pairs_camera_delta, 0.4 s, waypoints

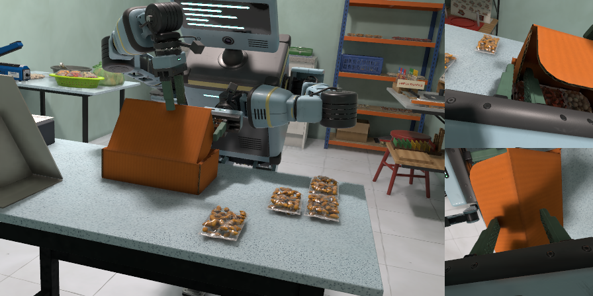R -118 -116 1101, 11 95 28, -25 30 -92, 68. L -30 -33 1105, -27 46 -84, -96 -15 23, 18. Base. Camera 382, 8 -96 -26

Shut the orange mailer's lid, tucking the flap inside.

R: position x=+0 y=+1 z=-1 rotation rx=-0.2 ry=+0.1 rz=+0.1 grip=+1 | L: position x=+6 y=-9 z=+16 rotation rx=+0.1 ry=-0.5 rz=-0.1 grip=+4 | base forward=+0 left=+0 turn_left=+0.0
